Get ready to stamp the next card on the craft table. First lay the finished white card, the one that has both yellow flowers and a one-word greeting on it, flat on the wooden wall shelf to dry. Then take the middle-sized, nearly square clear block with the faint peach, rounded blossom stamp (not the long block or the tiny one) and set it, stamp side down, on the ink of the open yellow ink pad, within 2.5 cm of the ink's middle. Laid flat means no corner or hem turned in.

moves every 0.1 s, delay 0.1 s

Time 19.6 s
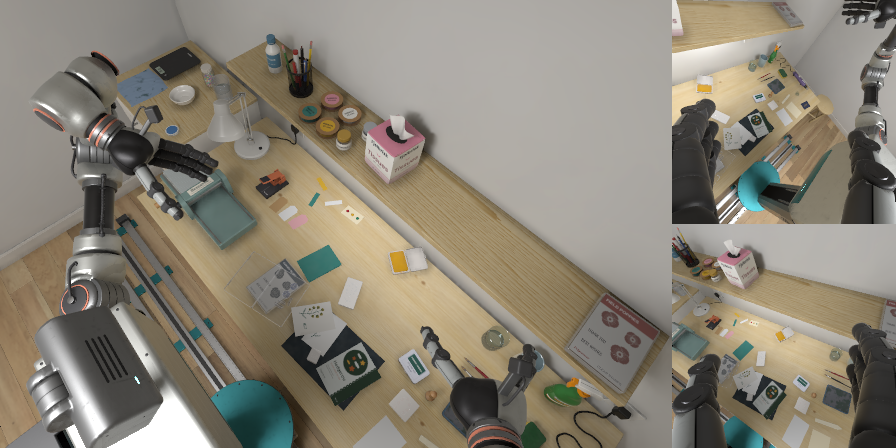C562 R556654275519559578596505473126t500425645i523574647m500574647r477574647e548690185 L435649346576558469493461408126t500576645i523426647m500426647r477426647e358684398

hold
Ri500503499r500503499
Ri500511495r500511495
Ri500517491r500517491
Ri500521487r500521487
Ri500517489r500517489
Ri500512492r500512492
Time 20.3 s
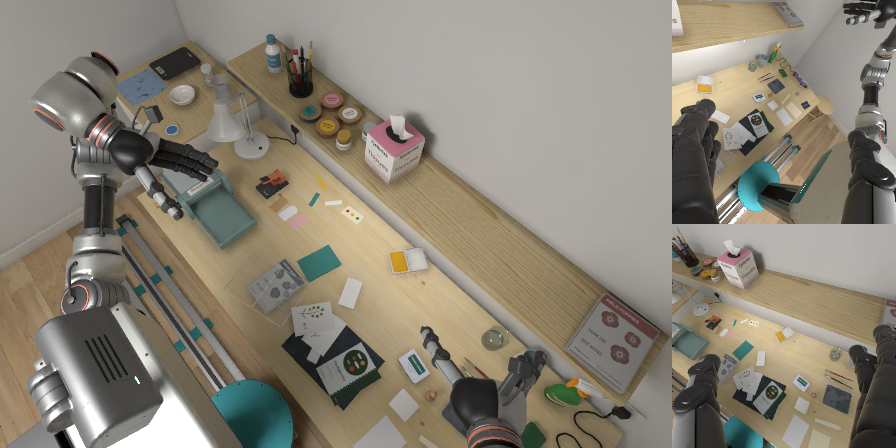C562 R556654275519559578596505473126t500424645i523595635m500574647r477595635e548690185 L435649346576558469493461408126t500576645i523426647m500426647r477426647e358684398

Ri500508494r500508494
hold
hold
R500502500 L500502500
R500508500e500508500 L500508500e500508500
R500515500e500515501 L500515500e501515500
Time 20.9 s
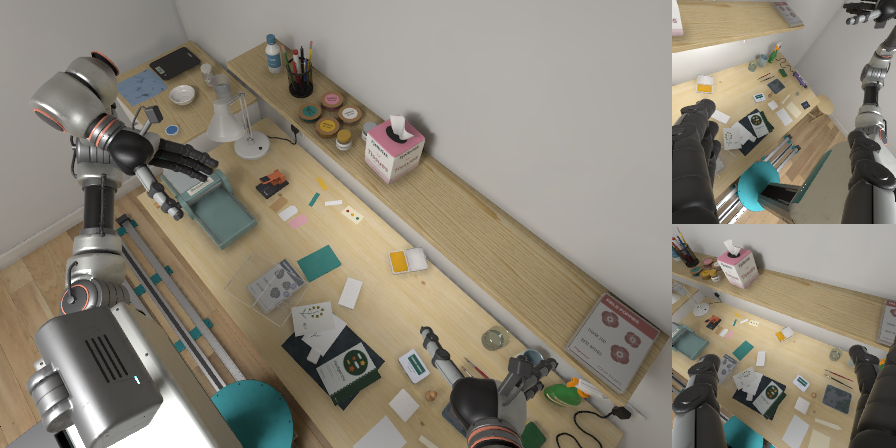C562 R556655275519559578596505473126t500424645i523602629m500574647r477602629e548692185 L435650346576558469493461408126t500576645i523426647m500426647r477426647e358686398

R500521500e500521500 L500521500e500520500
R501525501e500523497 L501525500e497523500
R501524500e500522497 L500524500e498523500
R500520499e500520499 L499520500e500520500
R499518500e500519500 L500518500e500519500
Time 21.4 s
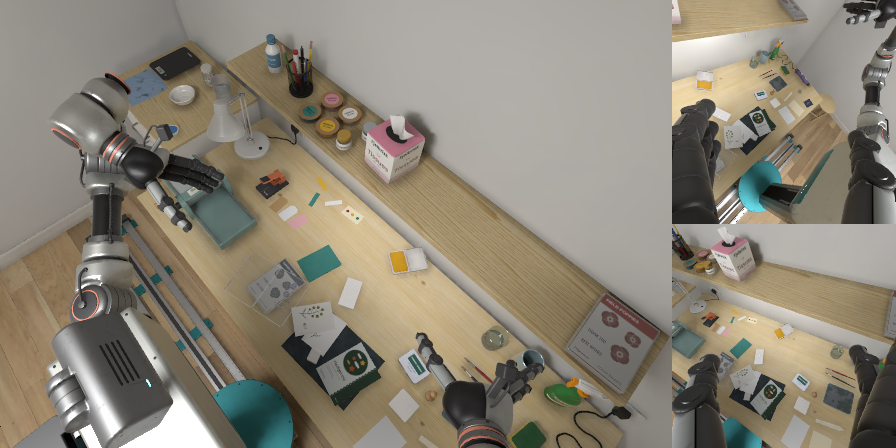C562 R556667275519559578596505473126t500424645i523603629m500574647r477603629e548703184 L435662346576558469493461408126t500576645i523426647m500426647r477426647e357697399

R499519500e500519501 L500519500e501519500
R500519500e500519501 L500519500e501519500
R501519501e500519500 L501519500e500519500
R500519500e500519501 L500519500e500519500
R500519500e500519500 L500519500e500519500
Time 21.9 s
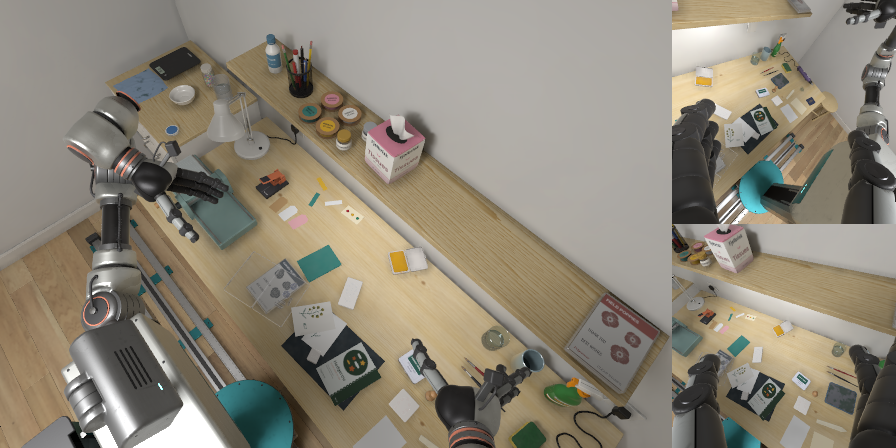C562 R556679275519559578596505473126t500424645i523603629m500574647r477603629e548714185 L435674346576558469493461408126t500576645i523426647m500426647r477426647e357708399

R500517500e500518501 L500517500e501518500
R500513500e500515504 L500513500e504515499
Re500507503 L500506500
hold
hold
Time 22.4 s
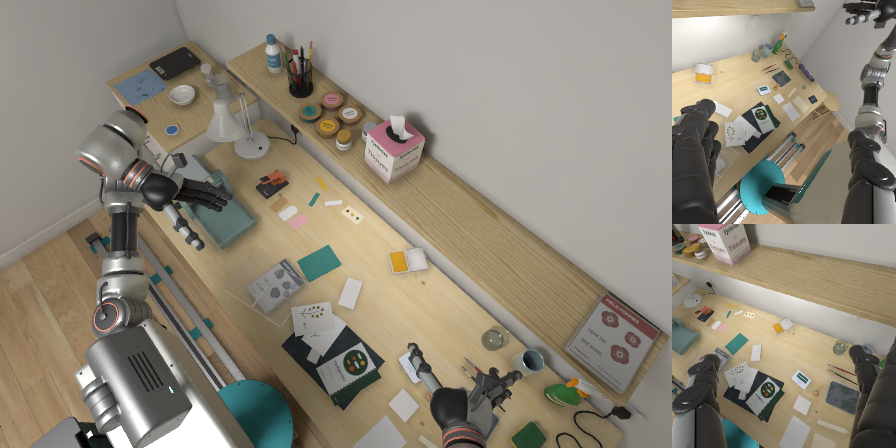C562 R556684275519559578596505473126t500424645i523603629m500574647r477603629e548720186 L435679346576558469493461408126t500576645i523426647m500426647r477426647e358714398

hold
hold
R497505510502499503500t500502500m500498500
R492509521503498506500t500508500m500492500
R488513533505497508500t500512500m500488500
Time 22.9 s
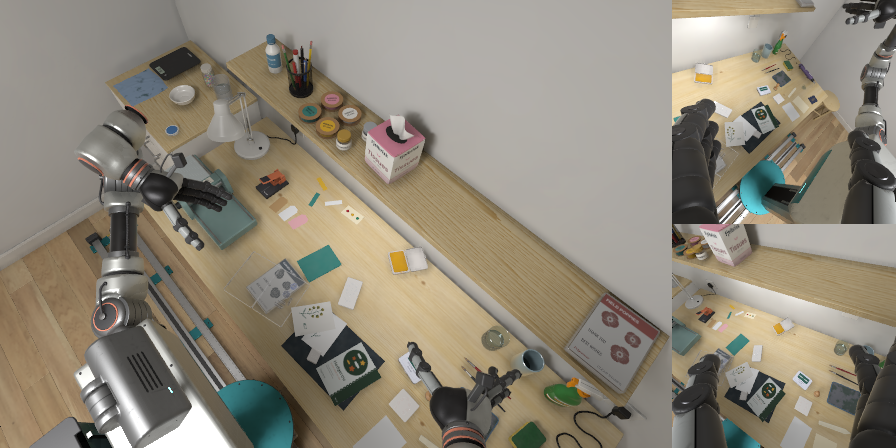C562 R555685278517558580596509474126t500426645i523603629m500572647r477603629e549721187 L434679346576558469493461408126t500576645i523426647m500426647r477426647e358714398

R484515542507496510500t500511500m500489500
R482517546507495513500t500509499m500490499
R480518547508495514500t500507499m500489499
R478519546508495516500t500506500m500489500
R476519544508495517500t500506500m500488500
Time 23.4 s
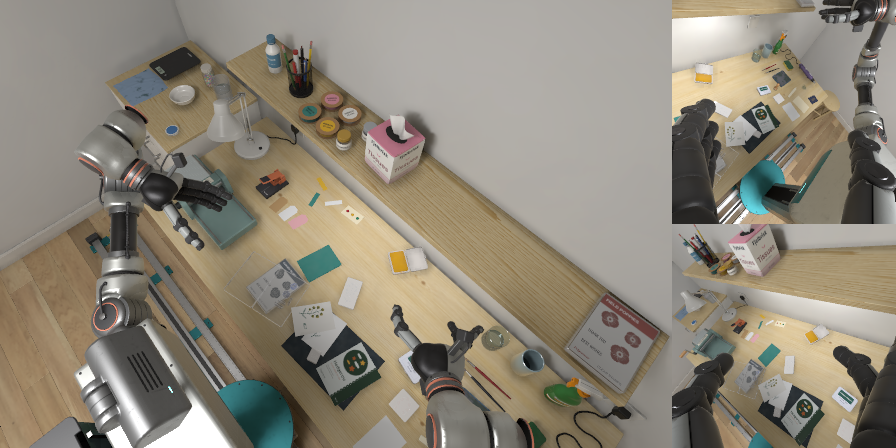C562 R545694301498550587593533483096t500440645i523603629m500554646r477603629e552730199 L435679346576558469493461408126t500576645i523426647m500426647r477426647e358714398

R473520543508495519500t500507500m500487500
R471520541508496520500t500508500m500488500
R469520539508496522500t500509500m500488500
R466520538508495525500t500509500m500488500
R464520536508495529500t500509500m500488500
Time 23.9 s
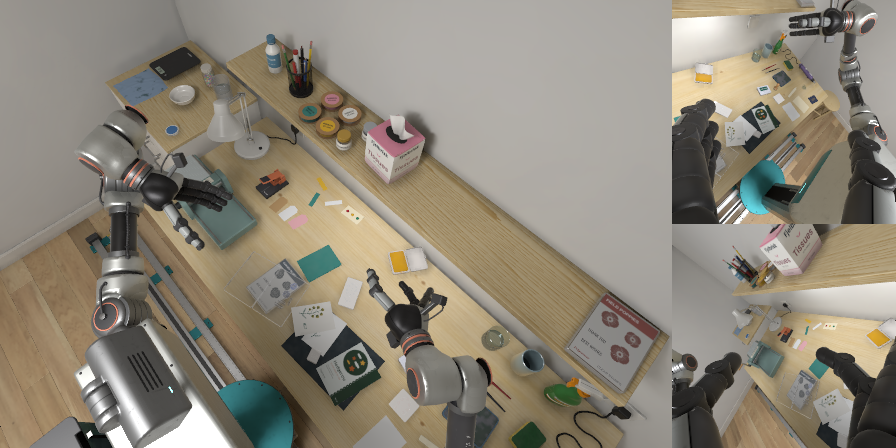C562 R529704324474532591574567498070t500449645i523603629m500537647r477603629e553745214 L435679346576558469493461408126t500576645i523426647m500426647r477426647e358714398

R463520534507495531500t500509500m500488500
R464518530507495533500t500509500m500488500
R464517527506496535500t500510500m500495500
R468515522505497536500t500511500m500495500
R471514518504497536500t500512500m500497500
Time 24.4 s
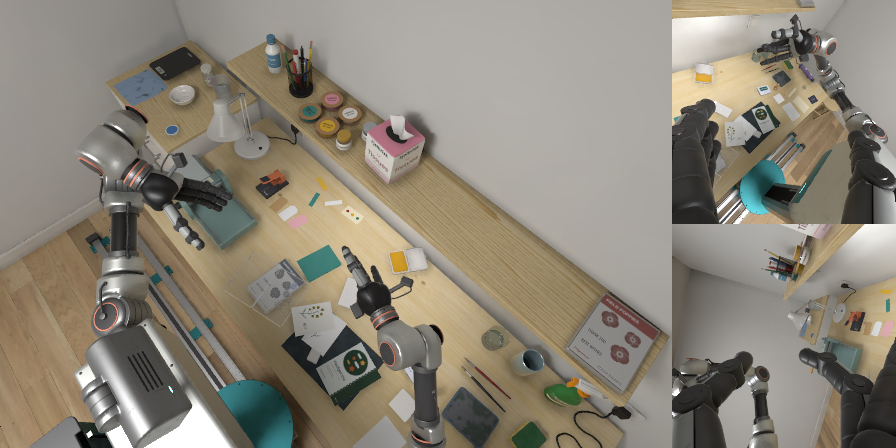C562 R508713341457499590521597511043t500462645i523603629m500522647r477603629e546769227 L435679346576558469493461408126t500576645i523426647m500426647r477426647e358714398

R475513515503497536500t500512500
R479513513502497536500t500513500
R483513510502498536500t500507498i500499501m500488497r500499501
R486513507502498536500t500502499i500500499m500499500r500500499
R489514505501498536500t500503499m500498499
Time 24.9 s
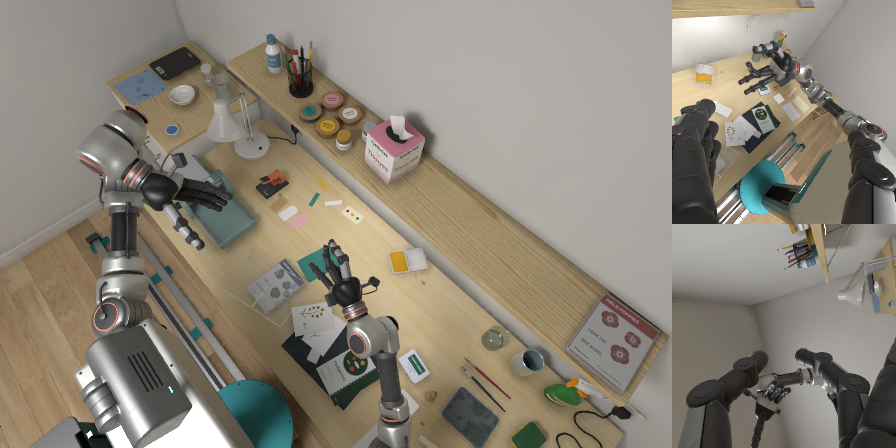C562 R497720349465467588454588515020t500476645i523602629m500515646r477602629e534789232 L435679346576558469493461408126t500576645i523426647m500426647r477426647e358714398

R491515504500499536500t500503500m500505501e505495494
R494517503500499536500i500504497r500504497e505495496
R499520502499500537500i500504496r500504496e489514502
R499522500499501537500e476529505
R499525500498502536500i500501499r500501499
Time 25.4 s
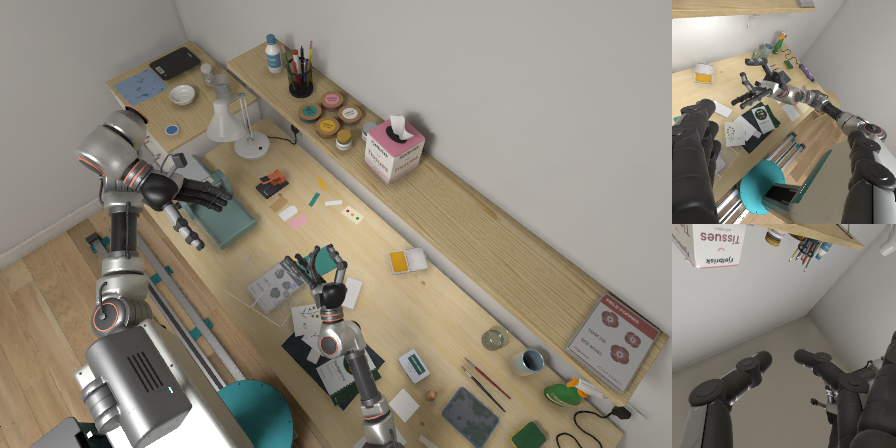C562 R494730350496452587406531513021t500479644i523602629m500518646r477602629e530794232 L435679346576558469493461408126t500576645i523426647m500426647r477426647e358714398

R500527498498502536500
R501529496498502536500
R500531495498503536500
R499534494498504536500
R497537492497505536500e449531501
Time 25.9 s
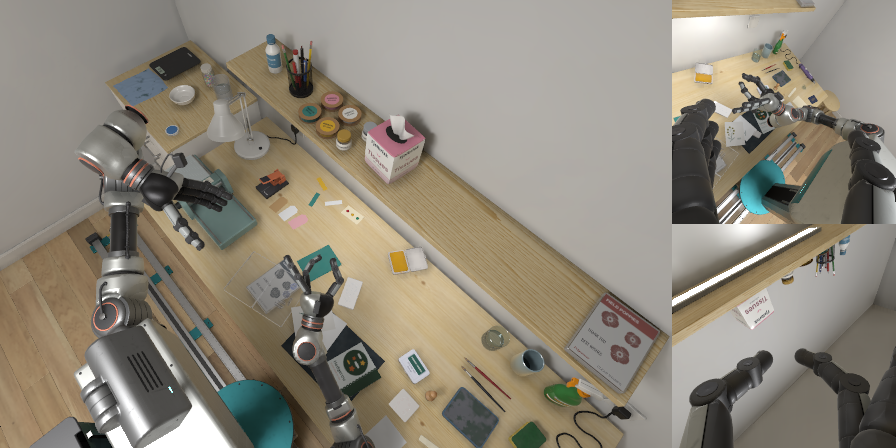C562 R495745348526462589406471516021t500479644i523603629m500519646r477603629e507813233 L435679346576558469493461408126t500576645i523426647m500426647r477426647e358714398

R496538490497506536500e448527499
R494540489496507535500
R491541486496507535500
R487543484495508535500
R485544482494509535500
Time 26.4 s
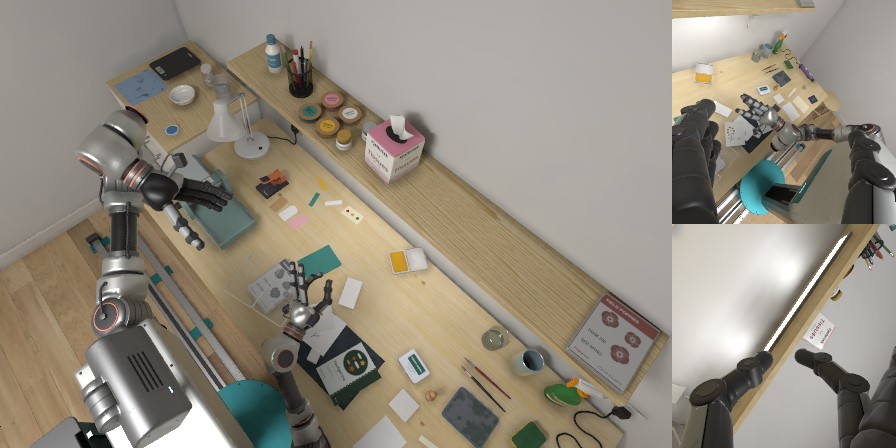C562 R492768342551496586446421528021t500479644i523603629m500519646r477603629e476826231 L435679346576558469493461408126t500576645i523426647m500426647r477426647e358714398

R482543480494509535500e439507495
R479542478493509534500
R476540477492510531500e452499495
R474539478492510528500e473499494
R475542482493508523500e481500487
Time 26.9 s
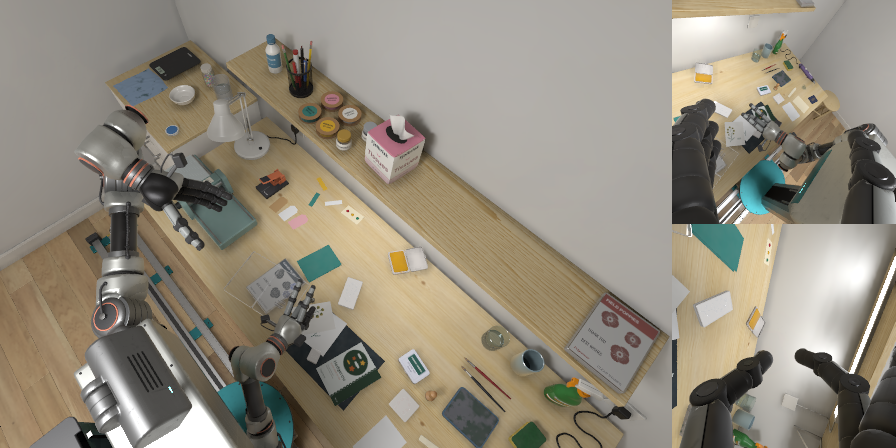C562 R480792330554540574508410542021t500480644i523603629m500519646r477603629e450827227 L434679346576558469493461408126t500576645i523426647m500426647r477426647e358714398

R478546486495506518500e479500478
R479549491496504512500e483500472
R480550495498502506500e491500471
R482549498499501503500e497501472
R485547500
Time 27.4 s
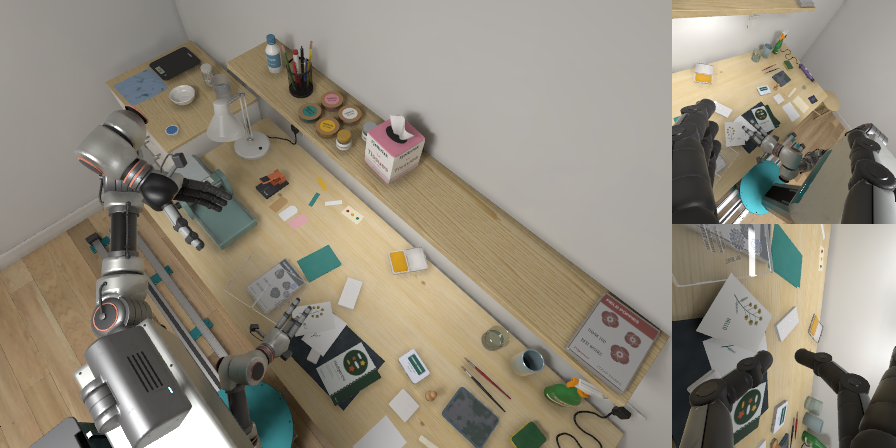C562 R468818324548557567533418547021t500479644i523603629m500519646r477603629e443828212 L434679346576558469493461408126t500576645i523426647m500426647r477426647e358714398

R489538500
R491526500500499500500
R495513500
hold
hold
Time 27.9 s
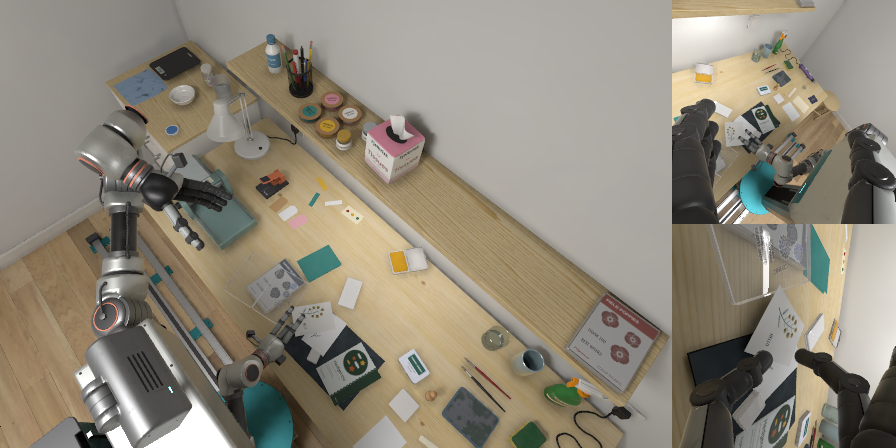C562 R463833324548557567533418547021t500479644i523603629m500519646r477603629e443827207 L434679346576558469493461408126t500576645i523426647m500426647r477426647e358714398

hold
R496505508
R492511515500499500500
R491516517
R492518516500499500500
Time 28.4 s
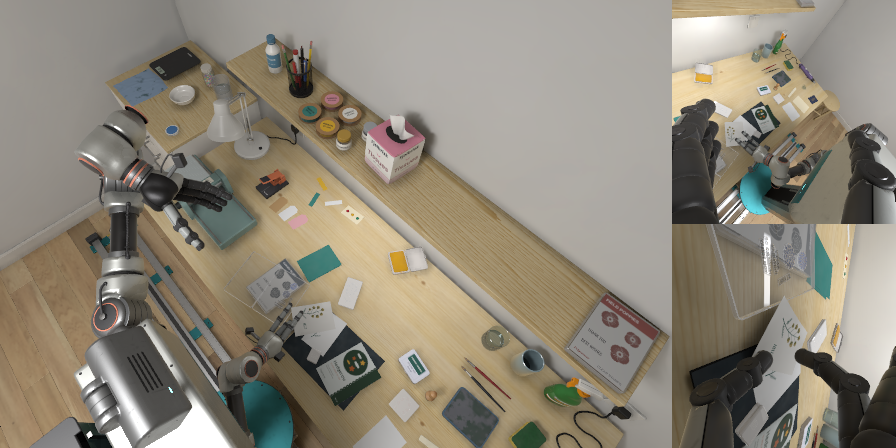C562 R461838329547557567533418547021t500479644i523603629m500519646r477603629e442827211 L434679346576558469493461408126t500576645i523426647m500426647r477426647e358714398

R496519511
R501519507e508501503
R505515507
R507509509
R507503511
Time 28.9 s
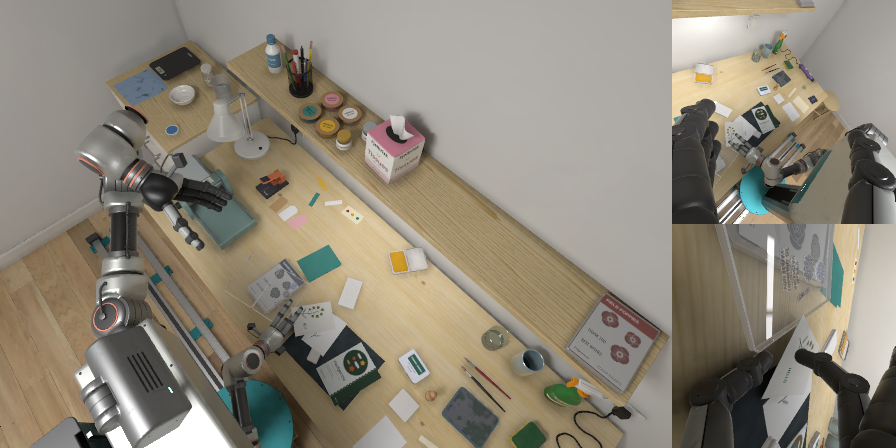C562 R461846335547557567533418547021t500480644i523603629m500519646r477603629e445828214 L435679346576558469493461408126t500576645i523426647m500426647r477426647e358714398

R507501511t500499501
R507500511
R508500511
R508500512t500498501
R507500511
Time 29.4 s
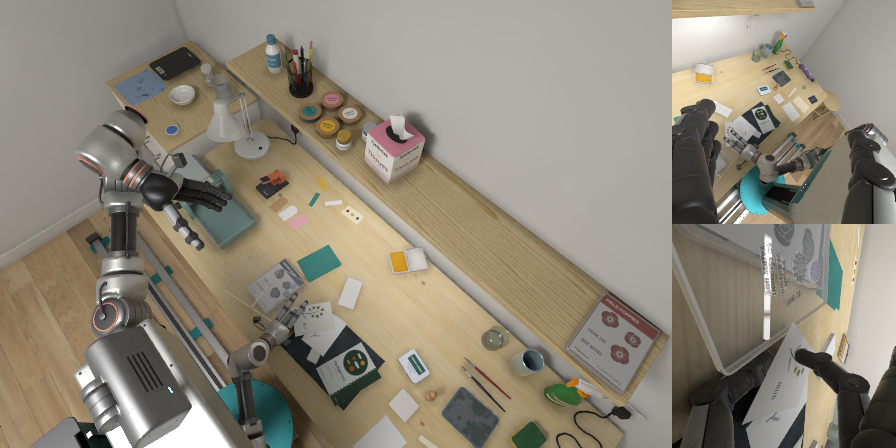C562 R465846341547557567533418547020t500480645i523603629m500519646r477603629e447828220 L435679346576558469493461408126t500576645i523426647m500426647r477426647e358714398

R504498506t500498501
R502496502
R501491501
R501488500t500504500m500498501
R501488500t500505499m500496500
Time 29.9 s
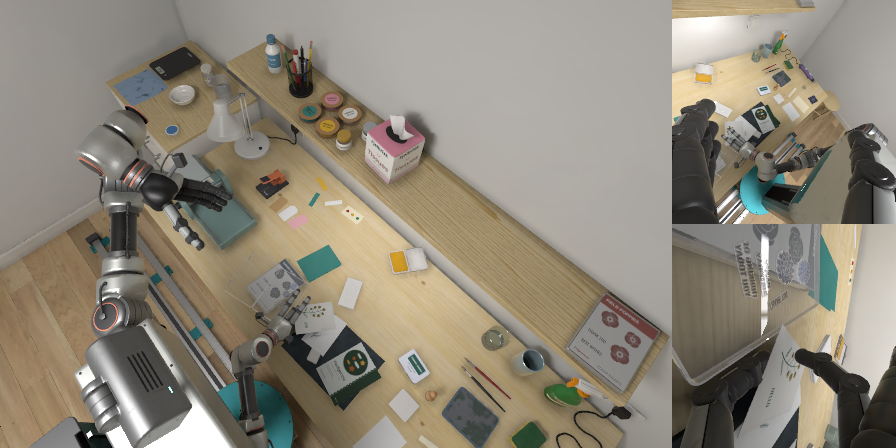C562 R467843343547557567533418547021t500479646i523603629m500518647r477603629e447827222 L435679346576558469493461408126t500576645i523426647m500426647r477426647e358714398

R501489500t500507499m500495500
R501490500t500506500m500494500e503500503
R501492501t500502499m500497499e503500503
Rt500506498i500497502m500491497r500497502
Rt500502499i500499500m500498499r500499500
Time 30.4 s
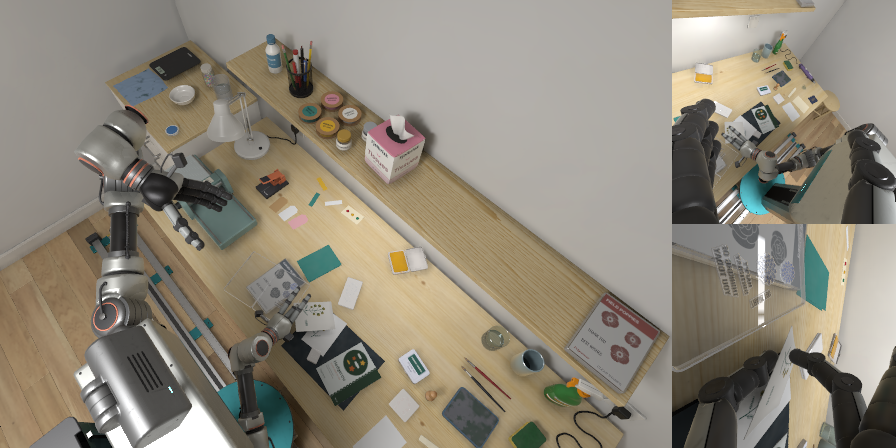C562 R467838343547557567533418547007t500486644i523602630m500511646r477602630e447827224 L435679346576558469493461408126t500576645i523426647m500426647r477426647e358714398

Rt500505499i500498502m500493498r500498502
Rt500500501i500502498m500502502r500502498
Rt500502501m500499502
Rt500503501m500499502
Rm500496500
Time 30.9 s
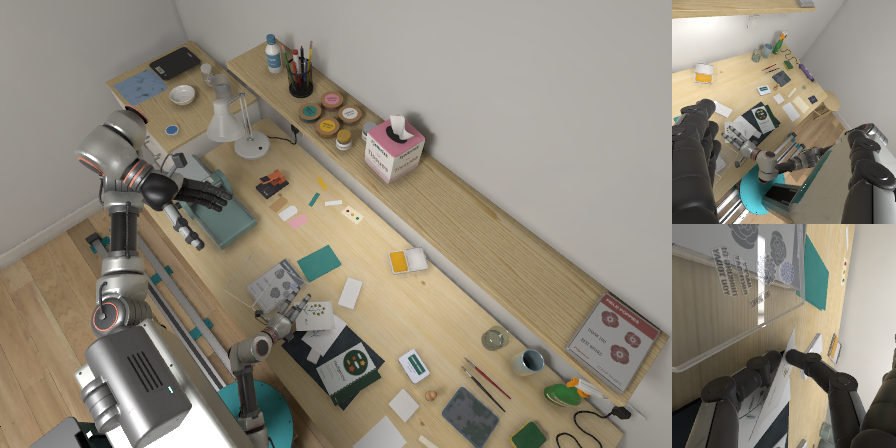C562 R467838343547557567533418547001t500489645i523602629m500509647r477602629e447827224 L435679346576558469493461408126t500576645i523426647m500426647r477426647e358714398

Rt500504500i500501500m500494500
Rt500505500m500494499
Rt500505500m500493499
Rt500503499m500496498
Rt500507497i500498502m500487495r500500501
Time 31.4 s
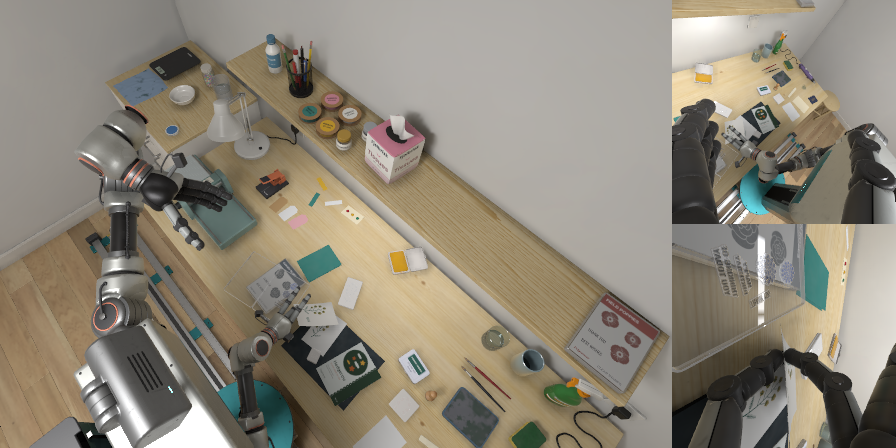C562 R467838343547557567533418547000t500491646i523603629m500507648r477602629e447827224 L435679346576558469493461408126t500576645i523426647m500426647r477426647e358714398

Rt500513494i500495504m500480490r500497503
Rt500516492i500492506m500475487r500494505
Ri500493505r500494505
Ri500494505r500494505
Ri500493504r500494505
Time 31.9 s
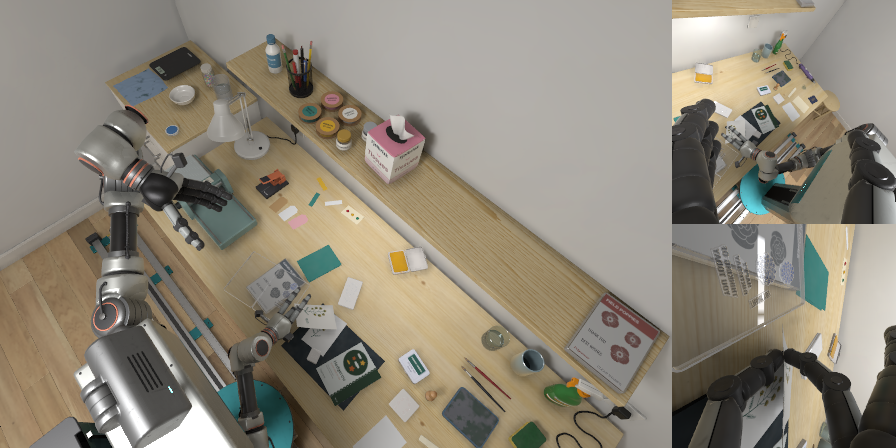C562 R467838343546557568533418547000t500491646i523595635m500506648r477597634e447827223 L434679346576558469493461408126t500576645i523426647m500426647r477426647e358714398

Ri500493504r500493505
R500500500t500514493i500493504r500493504
Ri500493504r500493504
Ri500493504r500493504
Ri500493504r500493504
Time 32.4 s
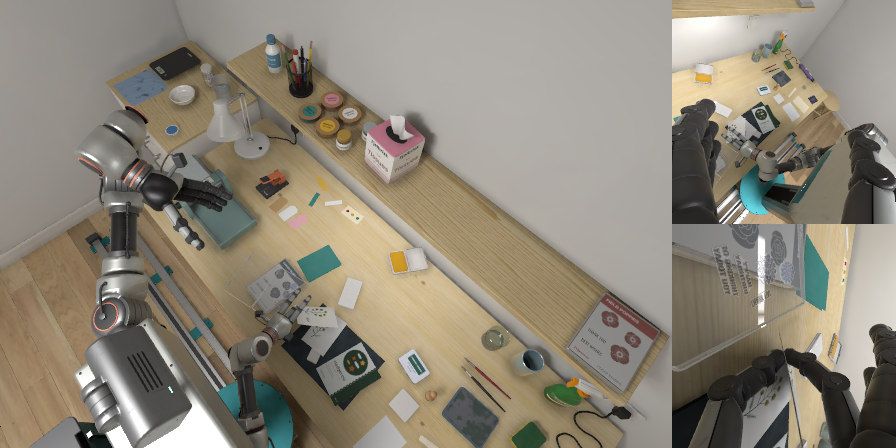C562 R467838343547557567533418547000t500493645i523584642m500506648r477587640e447827223 L435679346576558469493461408126t500576645i523426647m500426647r477426647e358714398

Ri500494503r500493504
R501495500501500500500r500493503
R503485500502499500500
R505473499504498500500
R506461499506497500500
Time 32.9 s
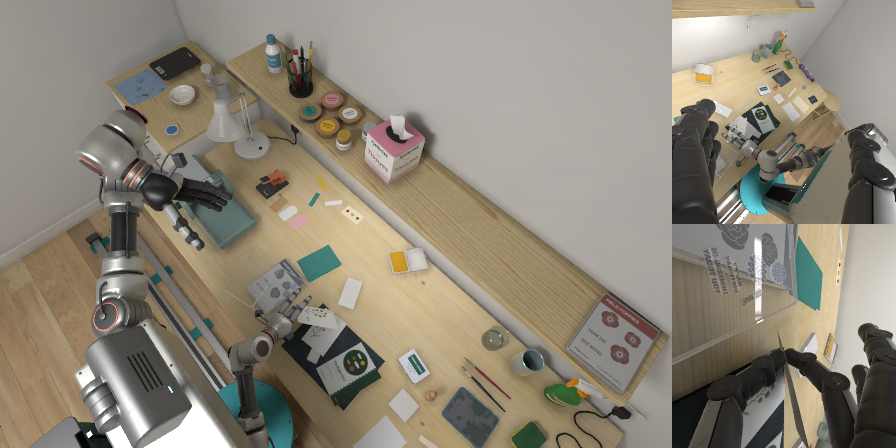C562 R468832343545555570532417545000t500493645i523578645m500506648r477578645e447827223 L435679346576558469493461408126t500576645i523426647m500426647r477426647e358714398

R510455499507497499500e510501504
R515454499507497499500
R521455499507497499500
R528456499507497499500
R534458499506497500500e527500511
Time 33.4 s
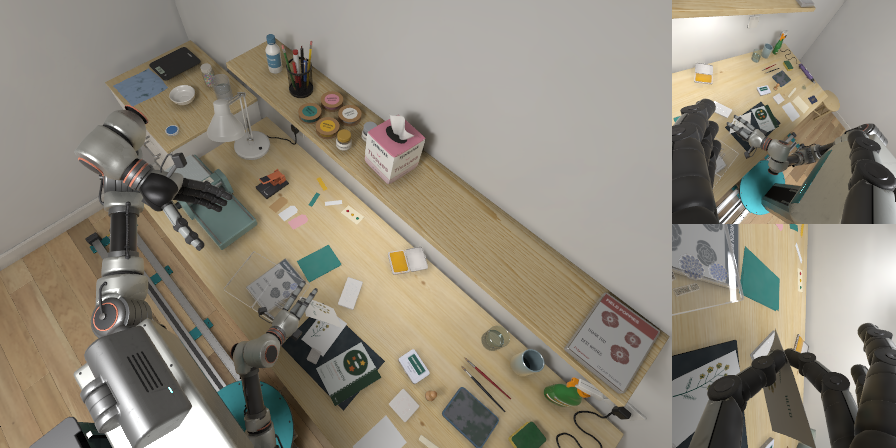C562 R478807342541545579528411536000t500493645i523578645m500506648r477578645e454828227 L434679346576558469493461408126t500576645i523426647m500426647r477426647e358714398

R538461497506497500500e532499512
R541462497506498499500e533497511
R541463496505498499500
R539462495505498500500
R538460494506497500500
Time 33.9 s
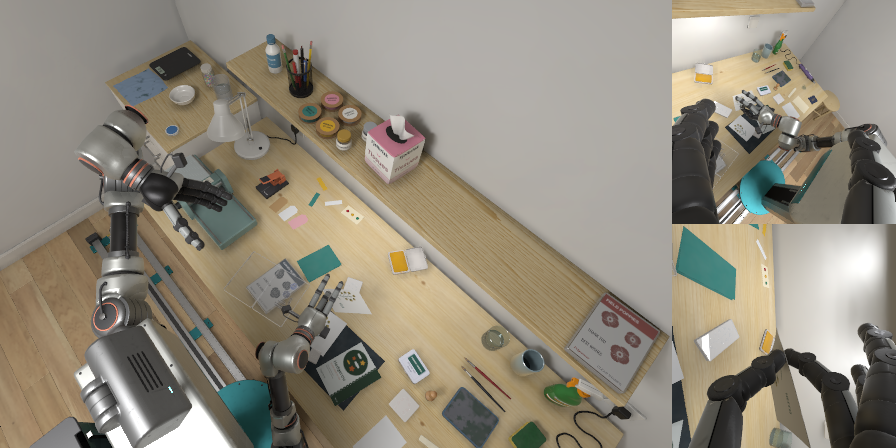C562 R499785340537536585527408528000t500493645i523578645m500505648r477578645e473826234 L435679346576558469493461408126t500576645i523426647m500426647r477426647e358714398

R537460493506498499500
R534459491506498499500
R533458490506497499500
R531456489507497499500
R529455487507498500500
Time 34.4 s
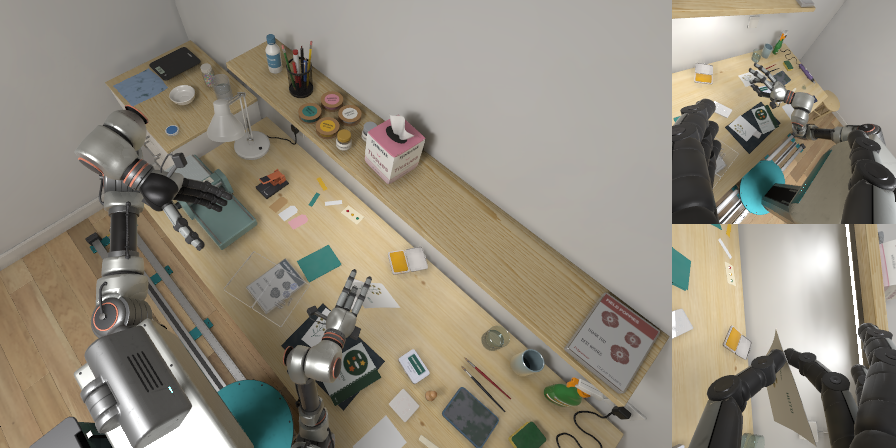C562 R518762335533526591524405518000t500493645i523578645m500506648r477578645e492819239 L435679346576558469493461408126t500576645i523426647m500426647r477426647e358714398

R527454486507497500500
R526454486506497499500
R525454485507497499500
R525455485507497499500
R524456486506497500500
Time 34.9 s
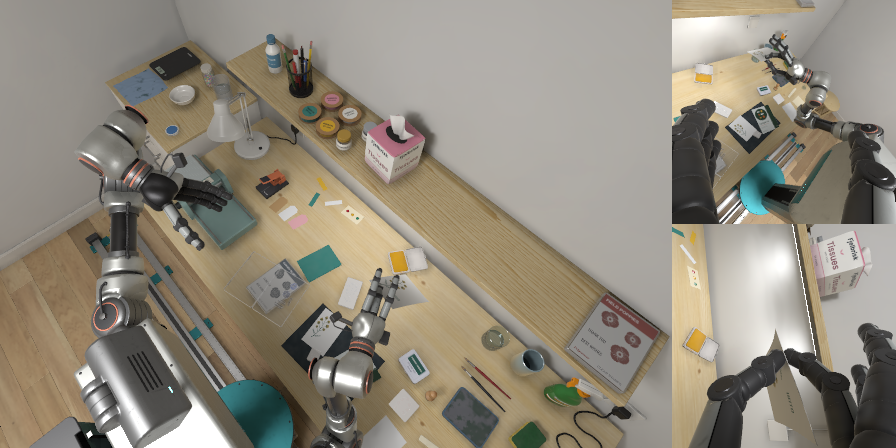C562 R532736328527514595522403508000t500493645i523578645m500506648r477578645e510808243 L435679346576558469493461408126t500576645i523426647m500426647r477426647e358714398

R521461488506498500500
R516470491505499499500
R510481494503499499500
R505492497
R501499499
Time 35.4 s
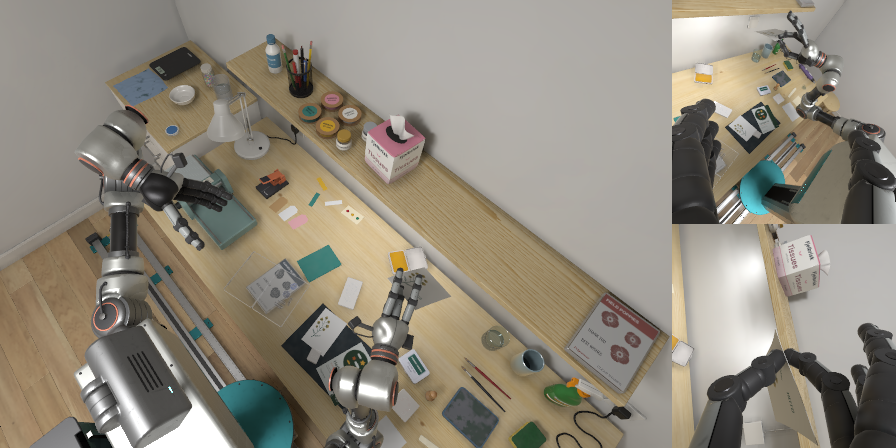C562 R540723323525507597522402502000t500493645i523578645m500506648r477578645e519800244 L435679346576558469493461408126t500576645i523426647m500426647r477426647e358714398

hold
hold
R502489502501500501500
R504476504
R506464506502500500500
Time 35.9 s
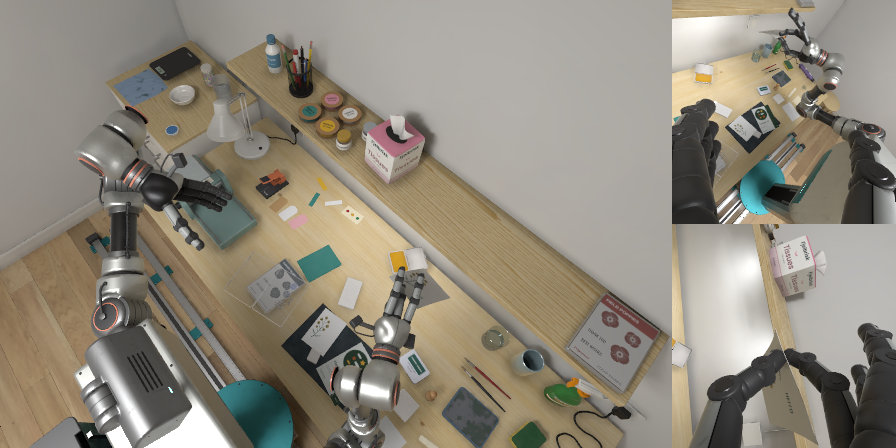C562 R540717324525507597522403501000t500493645i523578645m500506648r477578645e522796247 L435679346576558469493461408126t500576645i523426647m500426647r477426647e358714398

R509457509502500500500
R520462518
R530473527
R537488533
R539501535500500501500
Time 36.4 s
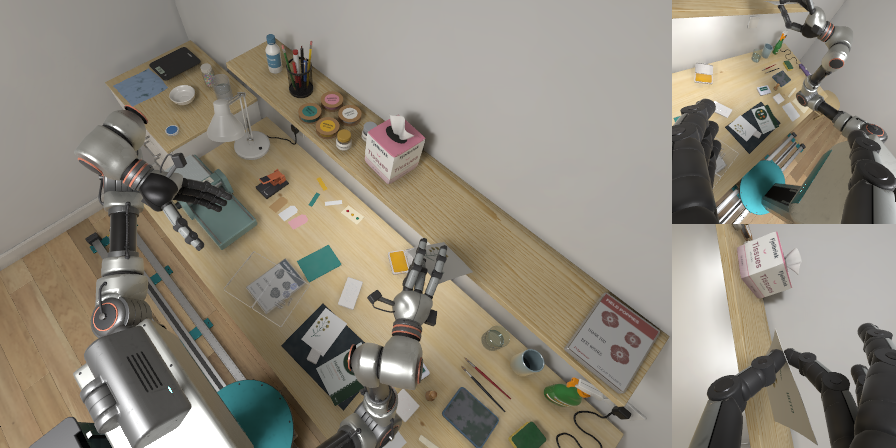C562 R555701338524506597523403500000t500493645i523578645m500506648r477578645e530779256 L434679346576558469493461408126t500576645i523426647m500426647r477426647e358714398

R538511534498500501500e500491509
R534516530496501501500
R524522522494501501500
R514528513492500501500
R507532506490500501500
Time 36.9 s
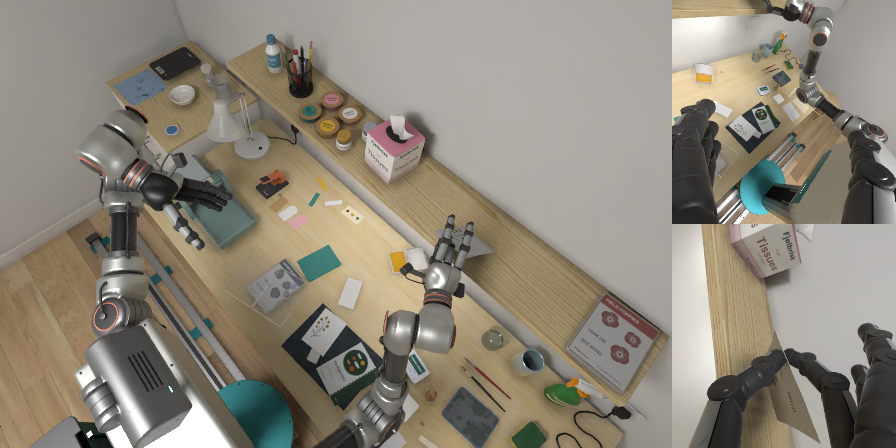C562 R568711349524516596525404509000t500493645i523578645m500506648r477578645e531776258 L434679346576558469493461408126t500576645i523426647m500426647r477426647e358714398

R502532501489501502500
R499529500490500502500
R499524500492500501500t500513494m500477487
R500514500495500501500t500505497i500506497m500487492r500507497
Rt500491500i500514492m500506497r500513493
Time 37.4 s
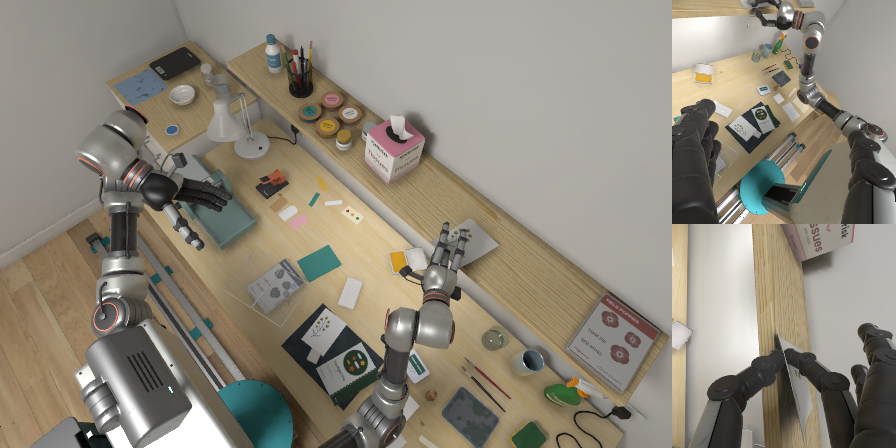C562 R569724350524531592528407524000t500493645i523579645m500506648r477579644e532778255 L435679346576558469493461408126t500576645i523426647m500426647r477426647e358714398

Rt500481500i500521487m500518498r500518489
Rt500478501i500518488m500520499r500514491
Ri500512491m500517500r500511492
Rt500492500m500508500r500507495
Rm500502500r500506496
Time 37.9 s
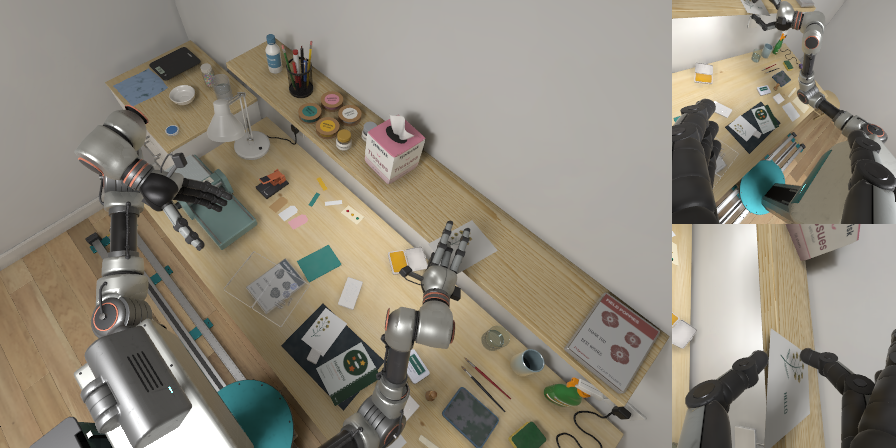C562 R569724350523531592528407524036t500472645i523601630m500526646r477599632e532778255 L435679346576558469493461408126t500576645i523426647m500426647r477426647e358714398

Rr500504497
hold
R500501500499500499500
R500501500498501498500
R501502500498501497500r500502498
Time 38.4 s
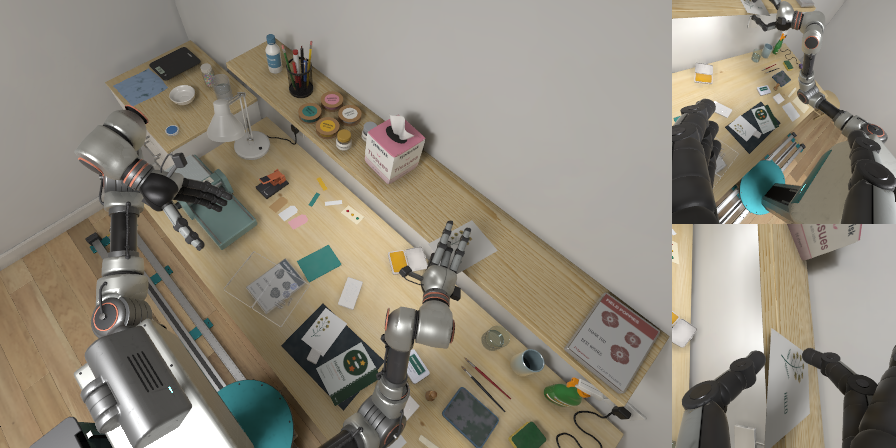C562 R569725350524532592527407526036t500472645i523602629m500526646r477601631e532777255 L435679346576558469493461408126t500576645i523426647m500426647r477426647e358714398

R501502500497502497500
R502503500497502496500
R502503501496502495500
R502504501495503495500
R502503501496503495500
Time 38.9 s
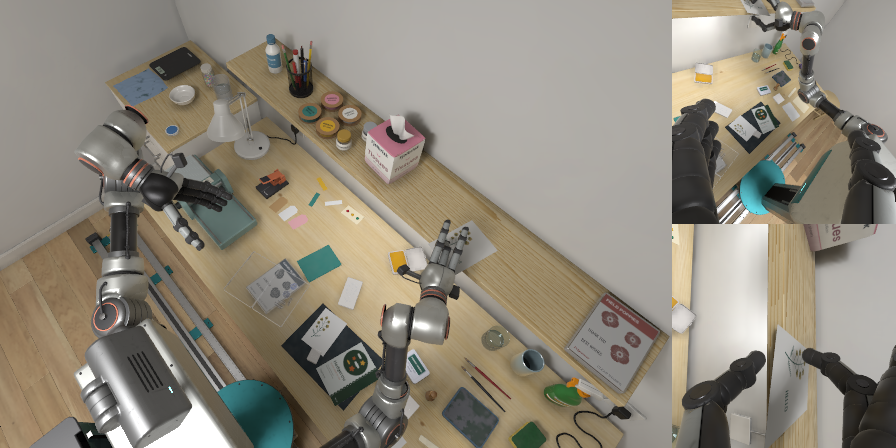C562 R570727350531536588520407531036t500472645i523602629m500526646r477601631e533776255 L435679346576558469493461408126t500576645i523426647m500426647r477426647e358714398

R501503501496502496500
R501506500497502497500
R501509499498502498500
R501511499498502498500
R501509500498503498500
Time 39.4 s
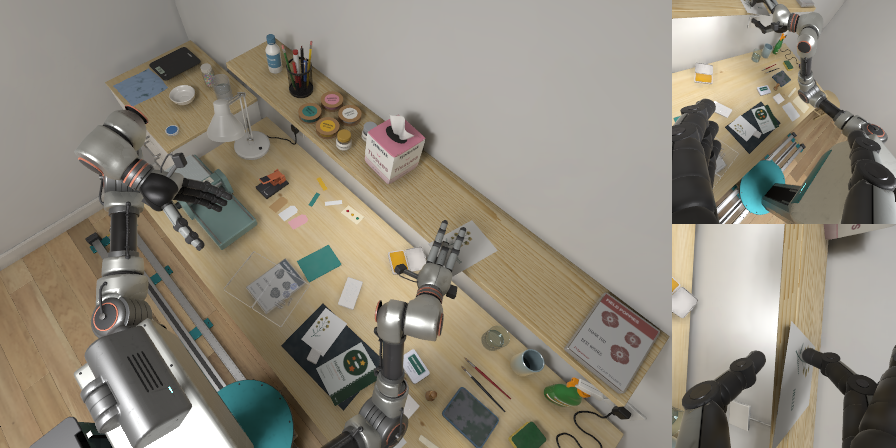C562 R570730350536539585516408535036t500472645i523602629m500526646r477601631e533777254 L435679346576558469493461408126t500576645i523426647m500426647r477426647e358714398

R500505500
R500503501
R505502505
R510501509m500497500
R513501512m500496500
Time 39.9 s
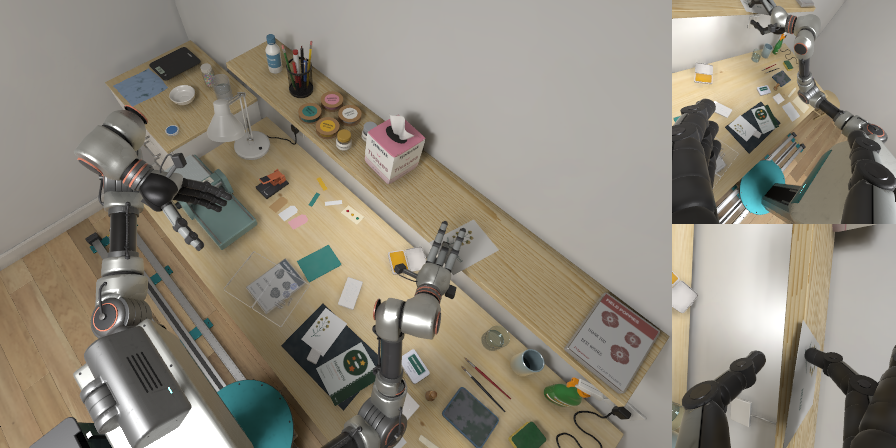C562 R572731351538539584516408536039t500472645i523602629m500529647r477601631e532777254 L434679346576558469493461408126t500576645i523426647m500426647r477426647e358714398

R513501512
R513501512m500495500
R513501512m500494499
R512501511
R511502510m500494499
